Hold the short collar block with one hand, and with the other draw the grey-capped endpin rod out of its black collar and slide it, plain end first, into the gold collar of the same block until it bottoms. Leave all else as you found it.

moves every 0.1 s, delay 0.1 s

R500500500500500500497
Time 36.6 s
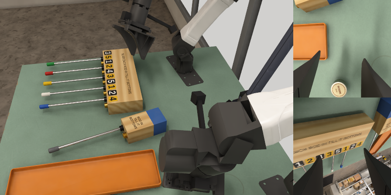C543 R491631441464578449545466417075 L521632347480587546598522501075

R497500497 L499500502499501500500
R492499492500501499491 L498499505497503501500
R482499483500503498500 L495498512494507502500
R470497472500505497491 L491496520490512504500
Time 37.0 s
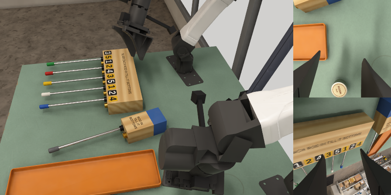C543 R489632438466579449543465417063 L521632349481588544597522497075

R461495464500507498500 L489495526487516505500
R457494461500507498491 L490496527486517505500
R457495461500507497500 L491497527486517504500
R458497460500507496497 L492499526485517504500
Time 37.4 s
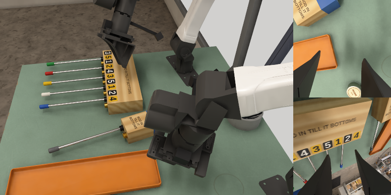C543 R477631426465580452535463414045 L518631357483592535594526476075

R460499460500507496500 L492499527485517505500
R460501459500506496500 L492500527485518505500
R460503459500506496500 L490501528486518504500
R459505459500507496500 L489502528486518504500
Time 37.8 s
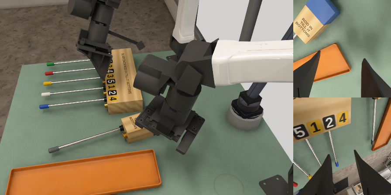C543 R463631412466582455525461411042 L515631367483596521584525452075

R460509459500507496500 L489503528486517505500
R460512459500507496500 L491504528486517505500
R464516462500506496500 L491506528485517504500
R468518466500506496500 L490508528485518504500
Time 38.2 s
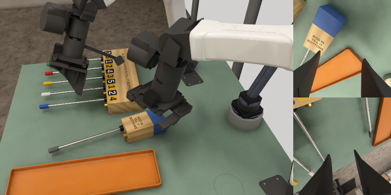C543 R446635395467584457514460410042 L510632379480598506569519430075

R477518475500505496500 L489510526485518504500
R485516484501504497500 L490513525485518504500
R493511492 L491515521486517504500
L492518518487515504500
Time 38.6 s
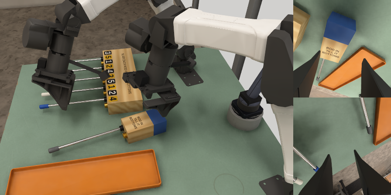C543 R440640389467585459509459409042 L506636388474596494551508414075

R499504497 L494516512489512503500
L497513507492509502500
R499503498 L498508503
hold
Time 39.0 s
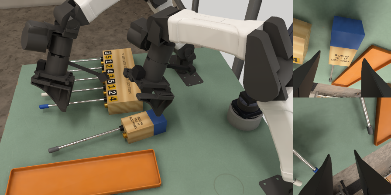C543 R440640388467585459509459409042 L505640391471595488540501409075

hold
L498504502
L497505499500500500500
L496508496502499499500
L498520495503498498500
L500531493503497497500
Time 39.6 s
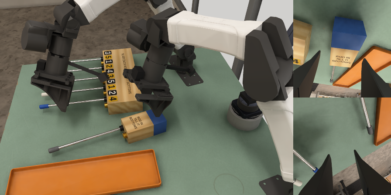C543 R440640388467585459509459409042 L504643390472595490541502409075

L500532494502497497500
L499527496502497497500
L499520499
L500517498
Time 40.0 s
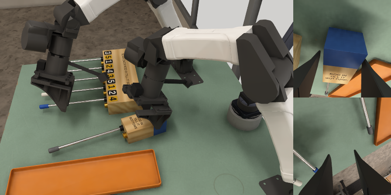C543 R440640388467585459509459409042 L503652389474596491544504410075

L501514498500499498500
hold
hold
L501508498500499498460
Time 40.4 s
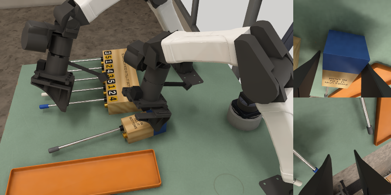C543 R440640388467585459509459409042 L503654389474596492544504410075

L501508498500499498460
L501508498499499498460
L501508498499499498490
L501508498500499498490
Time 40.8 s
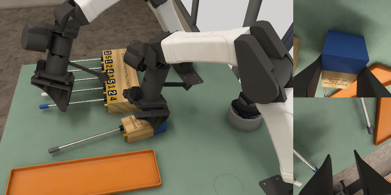C543 R440640388467585459509459409042 L503654389475596492544504410060

L501507499500499498490
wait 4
L497495501502502501500
L495484503504504504500
L500481504504509505500
L506480506504514505500
L508480504504516505500
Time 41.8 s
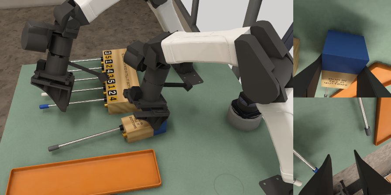C543 R440640388467585459509459409042 L504654389474596493540504408060

L509482505504516505500
L507486506505515506500
L504489506505513506500
L502495504503510504500
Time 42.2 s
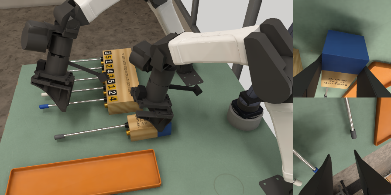C543 R440640388467585459509459409042 L509653388473596499520505402060

L502500502501507502500
L503500503
L503499503502504501500
hold
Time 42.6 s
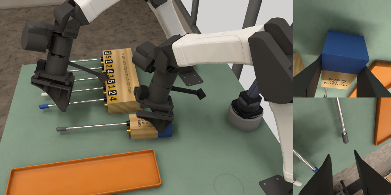C543 R440640388467585459509459409042 L509654387472596501515505401060

L503499504
R500503498500501499484 L503500503
R503503496500501500500 L506504500500503498500
R508505493499500501500 L509509497499503497500
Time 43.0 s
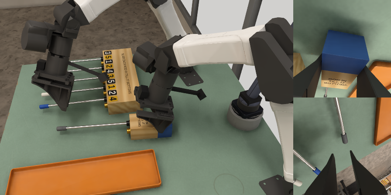C543 R440640388467585458508459409026 L509654387472596501514505401060

R512511489498500501500 L509510497498502496500
R515515488498500500500
R513521486497500499500
R509526486497500498500
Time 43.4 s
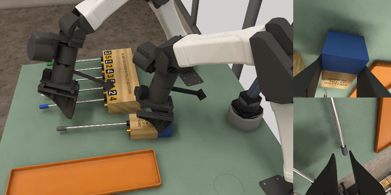C543 R445647384469585457508457410026 L509654387472596501514505401060

R505525489497500498500
R503523492
R504521496
R505519498500499497500
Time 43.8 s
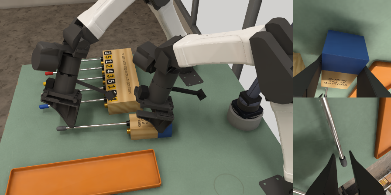C543 R445652381468583454508454411026 L509654387472596501514505401060

hold
hold
R503507499500500498500
R503507499500500498474
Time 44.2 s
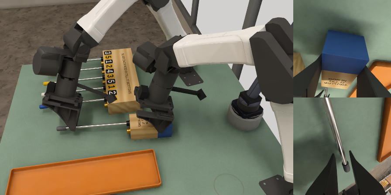C543 R445654381469583454508454411026 L509654387472596501514505401060

hold
hold
L509509497498502496500
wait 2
R490501499499501501500
R476496498498501503500
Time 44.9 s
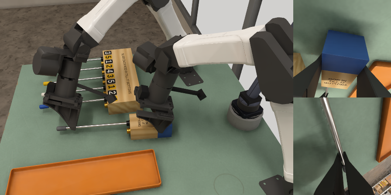C543 R445654381469583454508454412007 L509654387472596501514505401060

R462495495
R452495494
R448495494
R449495494
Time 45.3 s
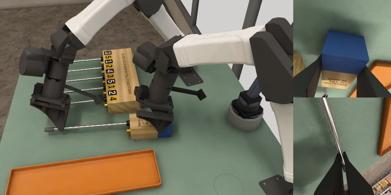C543 R434654380469583454508453412007 L509654387472596501514505401060

R454496495
R460497496499500502500
R467498496499500501500
R474499495499500500500
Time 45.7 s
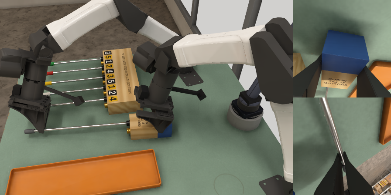C543 R420654378468583453509454412007 L509654387472596501514505401060

R487502490500500498500
R496502483
R501503483501501497500
R505501482
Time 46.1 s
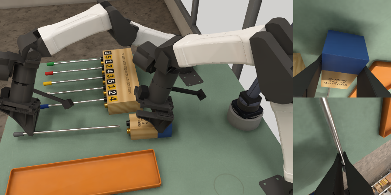C543 R415653374468583454509454412007 L509654387472596501514505401060

R509494485499500499500
R510485488498500501500
R508481492497500502500
R507482495
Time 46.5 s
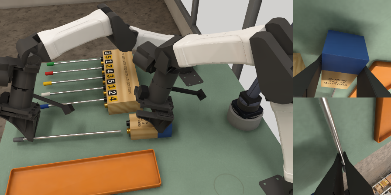C543 R417654370469583454508455411007 L509654387472596501514505401060

R503482496
hold
hold
hold
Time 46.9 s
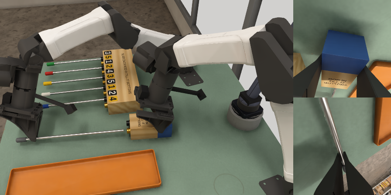C543 R419654371470584455508455411007 L509654387472596501514505401060

R502484495497501502500
R504485495
R504485495
R503484495
hold
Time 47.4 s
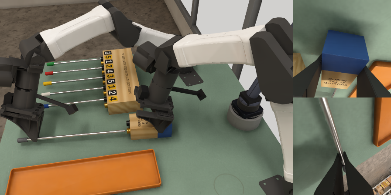C543 R420654370469584454508454411007 L509654387472596501514505401060

R501485496
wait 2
R500483496498500502500
R501482495
R503484496499500501500
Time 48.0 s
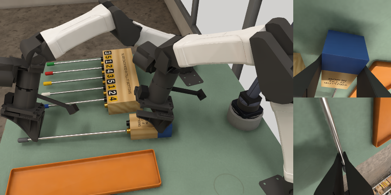C543 R420654370470584455508455411007 L509654387472596501514505401060

R505489497499500501500
R508493500501500500500
R512498503503500499500
R511497502
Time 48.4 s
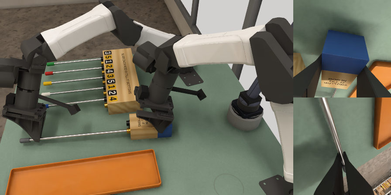C543 R422655371470585457507457410007 L509654387472596501514505401060

hold
R505493500
R505494500501500500500
hold
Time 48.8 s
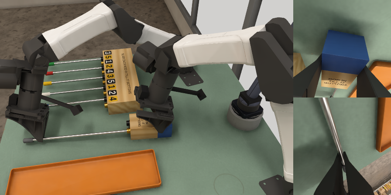C543 R423656371471586458506458409007 L509654387472596501514505401060

R505493500
R505492499
R507490497500498502500 L508509497498502497500
R509487496499498503500 L506509497498502498500
R513488496499498502500 L503508498499501499500
R517491497499499500500 L501508498
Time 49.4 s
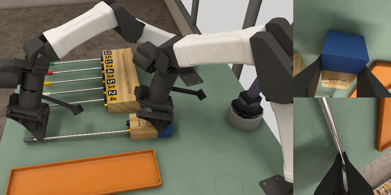C543 R424655371470585457507458410007 L509654387471596501514505401060

R524493498 L501508499499501500500
R532495499500500498500 L501508500
R538496500
R540497500 L499507499
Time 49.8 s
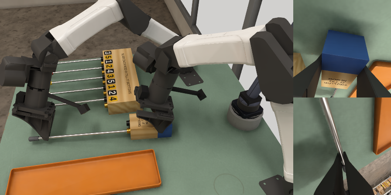C543 R429654371469585457507457410007 L509654387471596501514505401060

R541498500500499497500
R540499501
R538499501 L499507500
R536500501500498496500 L497507499499501501500
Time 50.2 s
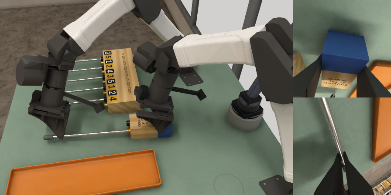C543 R441654372468585457508458410007 L509654387471596501514505401060

R535502501501497494500 L491505500499501504500
R537505502502496491500 L485503502500500506500
R539507503502496489500 L478501502500500509500
R541510504503495487500 L473500503501499512500
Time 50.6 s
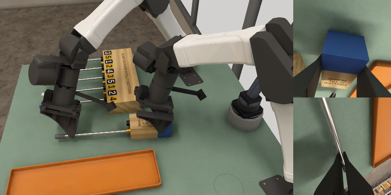C543 R447654373469585457508457410007 L509654387471596501515505401060

R542511504504495486500 L472499503
hold
L472499503
hold
R539509504 L473499503
R530506503503496490500 L480499502501500509500
R519503501501497494500 L489499501500500505500
R512501500501498497500 L495499501500501503500
R507499500500499498521 L500498501500501501515
R506499499500499499500 L501499500500501500500
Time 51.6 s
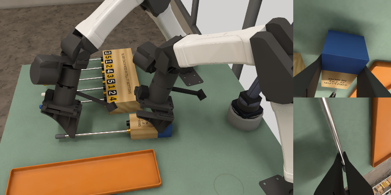C543 R446654373468584457508457410007 L509654387471596501514505401062

hold
hold
L500498500
hold
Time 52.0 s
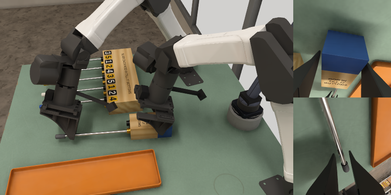C543 R446654373468584457508457410028 L509654387472596501514505401075

R506497499 L500497500
R504490498500499500500 L499489501501501501500
R502481498499500501500 L498479501
R499468500498500501500 L499465503502501502500
R498456504 L500453503502500503500
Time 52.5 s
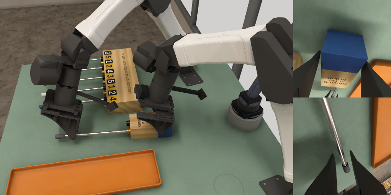C543 R447653374469585458507458410028 L509651387472596501514505401075

R499451508497499502500 L502448498501499503500
R500453515 L508450494
R499463515 L521461488499499502500
R500474512 L531473483499499500500
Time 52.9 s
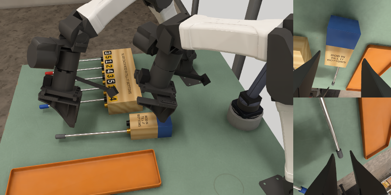C543 R448639377469585457507457410028 L511636385471596501515505401075

L529483484499500500500
R500488502 L521491487
L512496492
hold
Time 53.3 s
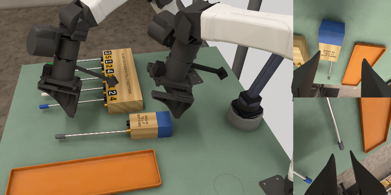C543 R448637379469585457507457410028 L520630381471596500515504401075

hold
hold
hold
hold
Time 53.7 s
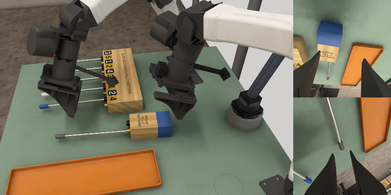C543 R448637379469585457507457410028 L520630381471596500515504401075

hold
hold
hold
hold
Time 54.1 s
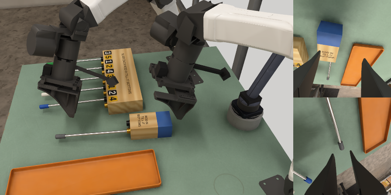C543 R448637379469585457507457410028 L520630381472596500515504401075

hold
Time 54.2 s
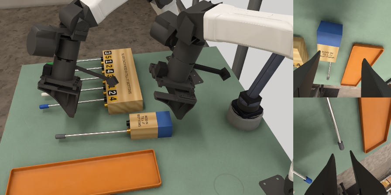C543 R448637379469585457507457410028 L520630381472596500515504401075

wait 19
L503498498
done
